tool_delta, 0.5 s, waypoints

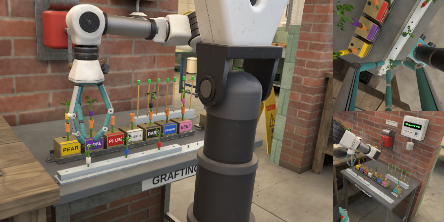R -191 298 788, 0 100 0, 60 0 -80, 27, tips 0 -20 200, 18 10 199, -17 10 199. Camera 401, 1 27 96, 100 -5 0

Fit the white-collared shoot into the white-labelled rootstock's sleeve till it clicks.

R498505536500500500501t500499500i500501500m500500500
